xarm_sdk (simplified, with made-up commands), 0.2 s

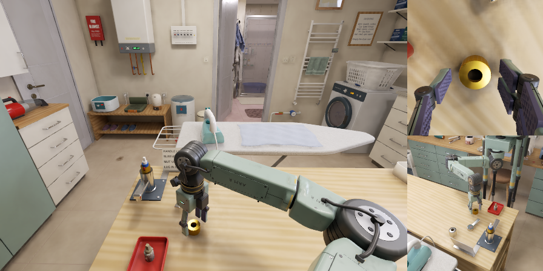R 650 40 35, 0 0 -100, 78 -63 0, 62. Camera 248 2 547, 89 2 -45, 2 -100 0
arm.set_servo_cartesian([649.7, 40.5, 35.1, -180.0, -0.3, 51.1])
arm.set_gripper_position(440)

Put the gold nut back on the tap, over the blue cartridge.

arm.set_servo_cartesian([650.1, 41.1, 23.2, -180.0, -0.4, 51.0])
